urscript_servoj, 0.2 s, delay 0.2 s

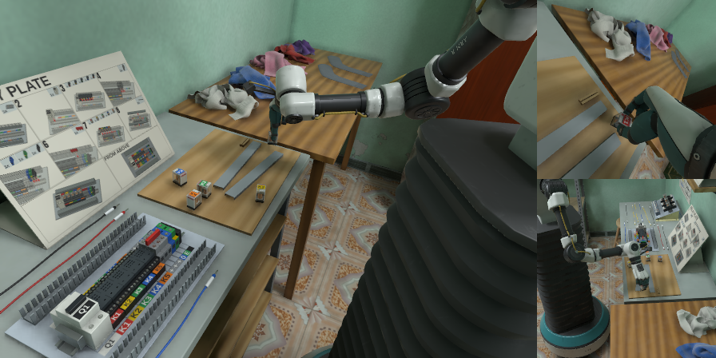R joints -8 38 91 0 -84 96, 317 -560 846, 0 0 -100, -1 -100 0, 7, tips 15 30 124, 16 61 125, 7 44 65, -10 41 57, -21 41 52. Torso joints 441. Base. Camera 422 356 1322, -10 -81 -57, -99 4 11
servoj([-0.1469, 0.6626, 1.5802, 0.0050, -1.4697, 1.6742])
rq_move(236)
set_thumb([0.015, 0.030, 0.124])
set_index([0.016, 0.061, 0.125])
set_middle([0.007, 0.044, 0.065])
set_ring([-0.010, 0.041, 0.057])
set_little([-0.021, 0.041, 0.052])
set_torso([0.441])
set_base([0.000, 0.000, 0.0000])

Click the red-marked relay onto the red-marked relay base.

servoj([-0.0948, 0.6011, 1.6217, 0.0000, -1.2279, 1.2023])
rq_move(255)
set_thumb([0.017, 0.046, 0.120])
set_index([0.018, 0.046, 0.120])
set_middle([0.007, 0.045, 0.063])
set_little([-0.021, 0.041, 0.051])
